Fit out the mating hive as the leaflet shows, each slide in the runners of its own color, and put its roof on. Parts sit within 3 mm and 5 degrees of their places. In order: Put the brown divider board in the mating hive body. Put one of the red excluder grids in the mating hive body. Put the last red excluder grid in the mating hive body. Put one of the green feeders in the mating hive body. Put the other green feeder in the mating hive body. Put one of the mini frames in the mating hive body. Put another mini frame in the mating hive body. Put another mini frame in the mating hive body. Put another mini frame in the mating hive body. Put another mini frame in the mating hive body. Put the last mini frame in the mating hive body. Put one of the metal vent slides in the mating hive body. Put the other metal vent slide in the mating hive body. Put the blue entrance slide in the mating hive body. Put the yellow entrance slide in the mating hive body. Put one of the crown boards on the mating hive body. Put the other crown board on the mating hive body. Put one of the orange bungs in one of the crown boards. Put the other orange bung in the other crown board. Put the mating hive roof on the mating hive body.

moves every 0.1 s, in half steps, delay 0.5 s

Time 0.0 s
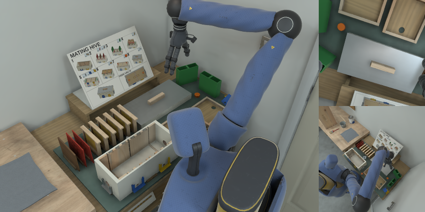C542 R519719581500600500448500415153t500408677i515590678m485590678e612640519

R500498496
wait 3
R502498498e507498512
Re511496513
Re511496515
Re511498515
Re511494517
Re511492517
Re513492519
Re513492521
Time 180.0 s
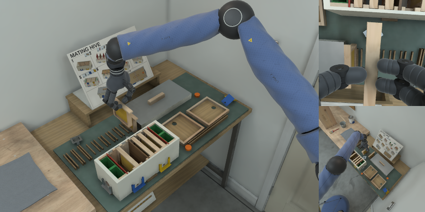C542 R454732512500600501427500432013t500481658i515516660m485516660e562609480

R534514402e504504508
R529524416e497514510
R519518451e493516508
R509504481e492512504
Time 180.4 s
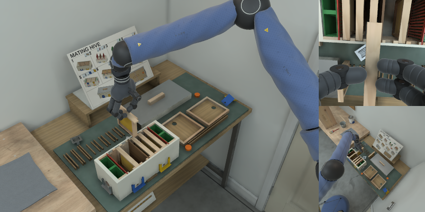C542 R461729490500600501427501432013t500481658i515516660m485516660e571603480

Re492508504
hold
R502498500498500500500
R502508498
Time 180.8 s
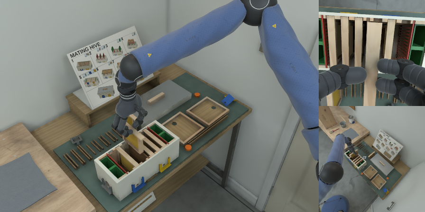C542 R468733471500600501427501431013t500481658i515516660m485516660e573603481

R502518498498500500500
R502536500
R500550500496500498500
R502560498
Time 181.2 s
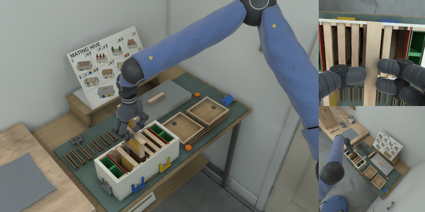C542 R468733471501600500427500432013t500481658i515516660m485516660e573603482

R504564496496500498500e469544514
R506558498498500498500
R506548498498500498500
R504530498
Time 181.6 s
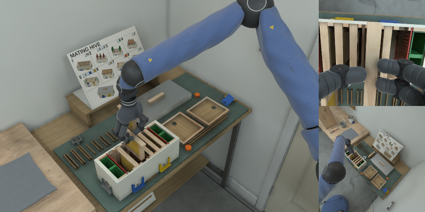C542 R468739471501600499427500432013t500481658i515516660m485516660e570608485

R504518498
R504510498
R504508500
R502508500
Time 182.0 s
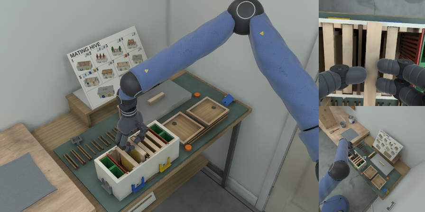C542 R468753470503600496427500432013t500481658i515516660m485516660e565615487

R502506500
R500502500
R500500502
R498498504
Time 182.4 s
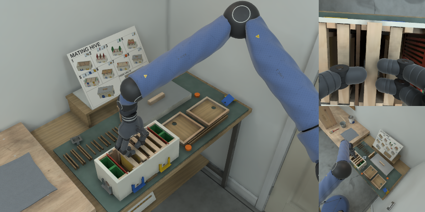C542 R468758470504600495427499432013t500481658i515516660m485516660e564617488

R498498504
R500500502502500504500
R502502500504500504500
R502502500504500504500
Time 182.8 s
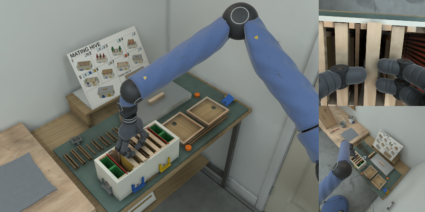C542 R468760470503600495427499432013t500481658i515516660m485516660e564619489

R502500500
R502498500502500502500
hold
hold
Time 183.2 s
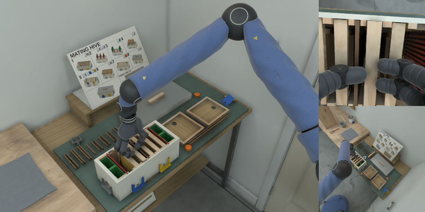C542 R467760471502600496427499432013t500481658i515516660m485516660e564619489

Rt500504498i500497499m500498499
Rt500501499i500499499m500499499
Rt500499500i500501500m500501500
Rt500497500i500502500m500502500
